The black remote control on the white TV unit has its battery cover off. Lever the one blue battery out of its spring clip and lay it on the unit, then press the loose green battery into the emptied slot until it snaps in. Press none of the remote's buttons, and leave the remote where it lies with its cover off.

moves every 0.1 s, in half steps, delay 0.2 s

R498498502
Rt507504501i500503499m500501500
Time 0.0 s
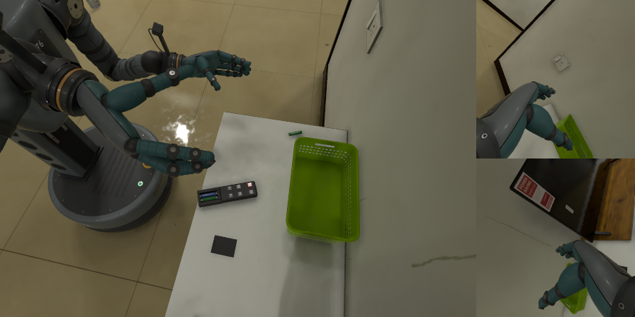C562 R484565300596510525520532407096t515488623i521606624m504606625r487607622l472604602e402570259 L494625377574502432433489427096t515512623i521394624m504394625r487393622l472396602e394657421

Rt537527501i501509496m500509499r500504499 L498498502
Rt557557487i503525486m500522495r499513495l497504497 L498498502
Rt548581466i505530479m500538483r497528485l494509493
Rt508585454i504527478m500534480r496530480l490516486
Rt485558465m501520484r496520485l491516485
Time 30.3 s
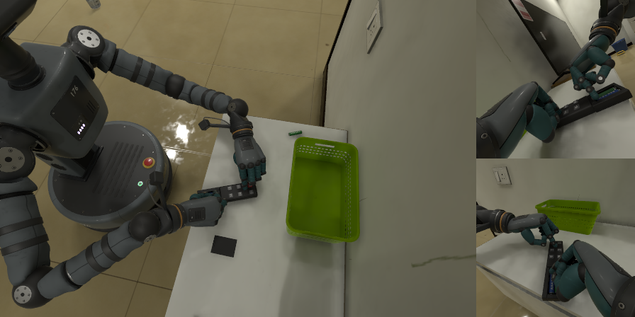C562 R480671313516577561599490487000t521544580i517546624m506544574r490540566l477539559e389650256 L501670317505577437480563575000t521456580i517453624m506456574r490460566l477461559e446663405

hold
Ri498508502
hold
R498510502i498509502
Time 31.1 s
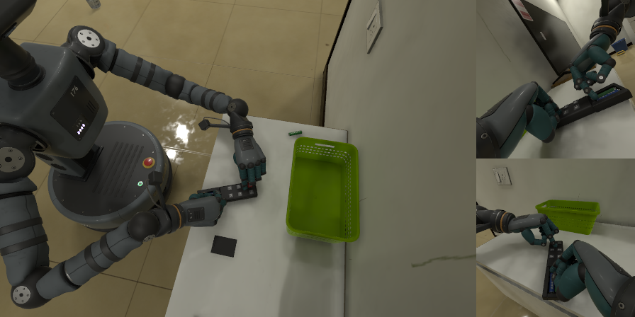C562 R479671313516577561599490487000t521544580i517549624m506544574r490540566l477539559e389650256 L501670317505577437480563575000t521456580i517453624m506456574r490460566l477461559e447663405

Ri499505502
R498512500i499505501
Ri499505501
Ri499504501
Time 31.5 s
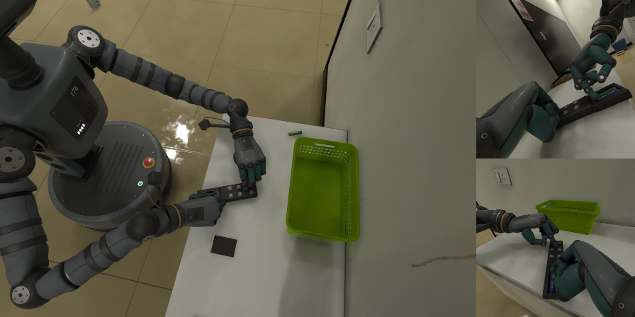C562 R479671312516577561599489487000t521544580i517550625m506544574r490540566l477539559e389650256 L501670317505577437480563575000t521456580i517452625m506456574r490460566l477461559e446663405

R498510500i499502501
R498508500i499501500 Li501506498
R500506500i499500500
R500504500i500499500
R498502500i500498499
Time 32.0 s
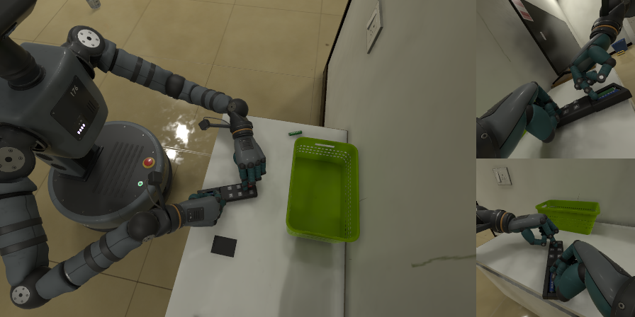C562 R479671312516577561599490487000t521544580i517550624m506544574r490540566l477539559e389650256 L501670317505577437480563575000t521456580i517452625m506456574r490460566l477461559e446663405

Ri500497499
Ri500500499
Ri501495498
R500504500i501494498
R500506500i501492498
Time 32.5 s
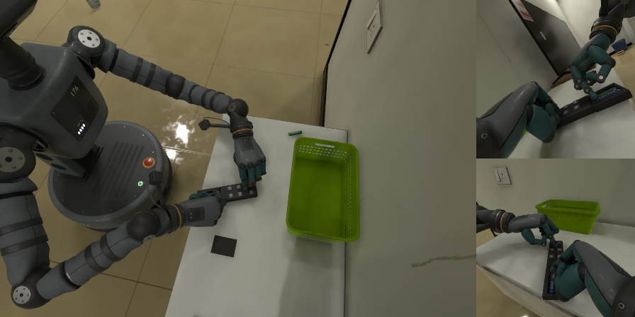C562 R479671312516578561599490487000t521544580i517549624m506544574r490540566l477539559e389650256 L501670317505577437480563575000t521456580i517452624m506456574r490460566l477461559e447663405

R498508502i500497499
Ri501493497
R496508499
R496508499i501493497
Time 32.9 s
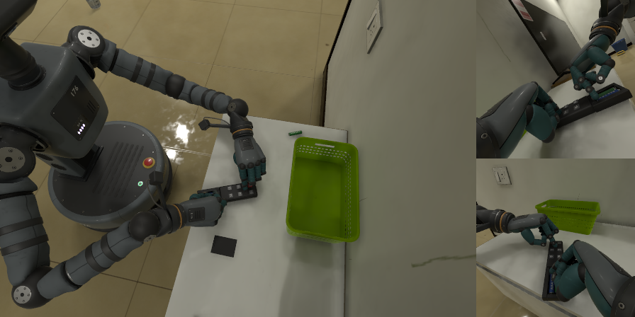C562 R480671313516578561599490487000t521544580i518546624m506544574r490540566l477539559e389650256 L501670317505577437480563575000t521456580i517452624m506456574r490460566l477461559e446663405

Ri501493497
Ri501495498
Ri501496498
Li501505498
R496504501
R496500501i500497499
R496496501 Li500503499
R496494501i500495498
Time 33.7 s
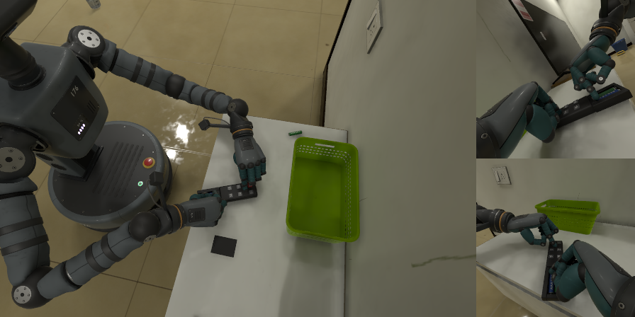C562 R480671312516578561599490487000t521544580i518545624m506544574r490540566l477539559e389650256 L501670317505577437480563575000t521456580i517453624m506456574r490460566l477461559e446663405

Ri500496498
Li500504498
hold
Ri501494498 Li500503498
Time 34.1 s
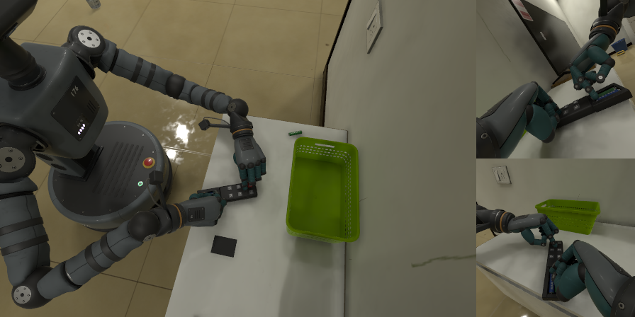C562 R479671312516578561599490487000t521544580i517548624m506544574r490540566l477539559e389649256 L501670317505577437480563575000t521456580i517452625m506456574r490460566l477461559e446663405

Ri501495498 Li500502499
Ri501494498
Li500501499
R498500502
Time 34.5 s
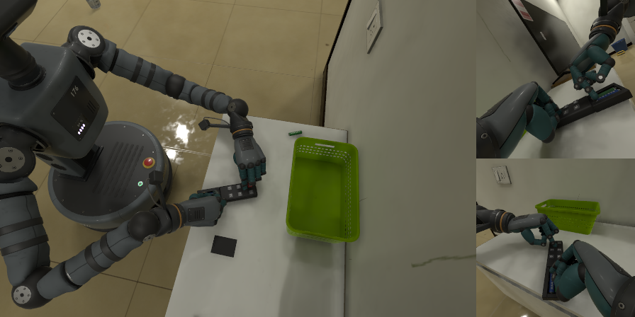C562 R479671312515578561599490487000t521544580i517548625m506544574r490540566l477539559e389649256 L501670317505577437480563575000t521456580i517453624m506456574r490460566l477461559e446663405

R498504500 Li500500499
R498508500
R496508499i500496498 Li499499500
R494510501 Li499499500
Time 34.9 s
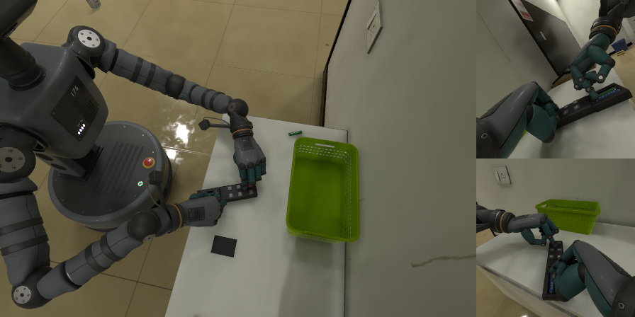C562 R480671312516578561599490487000t521544580i517547624m506544574r490540566l477539559e389650256 L501670317505577437480563575000t521456580i517453624m506456574r490460566l477461559e446663405

R492510501 Li499498500
R490510498i500496498 Li499498500
R488510498 Li499497500
R488510500
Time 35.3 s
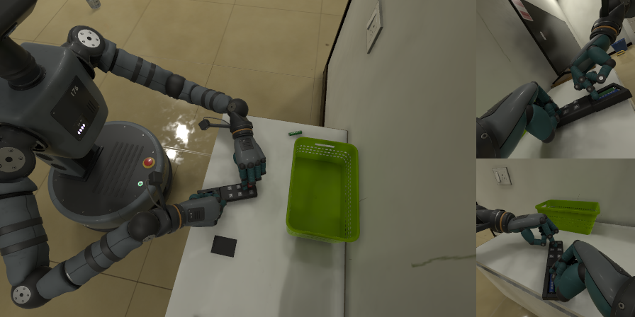C562 R479671312516577561599489487000t521544580i517547624m506544574r490540566l477539559e388650256 L501670317505577437480563575000t521456580i517452625m506456574r490460566l477461559e446663405

R488508500 Li499497500
Ri500496499
R492508501 Li499497501
hold
